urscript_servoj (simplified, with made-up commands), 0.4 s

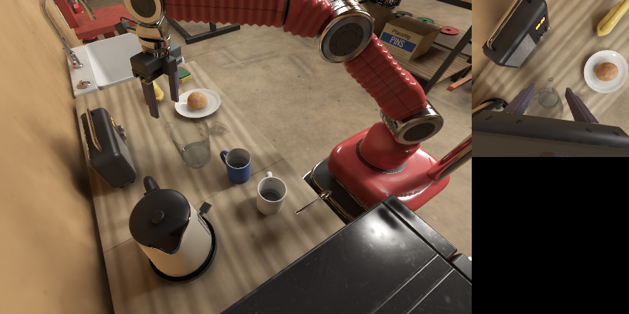R joints 31 43 42 0 85 28, 659 -384 208, 15 -9 -98, -85 -52 -8, 80. Camera 723 177 618, -28 -54 -79, -86 50 -4
servoj([0.5398, 0.7482, 0.7391, -0.0041, 1.4801, 0.4881])
rq_move(96)

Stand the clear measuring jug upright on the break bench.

halt
